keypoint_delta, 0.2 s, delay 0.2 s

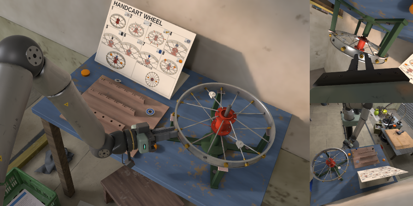R 123 788 575, 96 1 28, -25 47 85, 19. Camera 916, 6 75 66, 100 -9 0

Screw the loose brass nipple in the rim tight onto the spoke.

R500501500492478523506517477
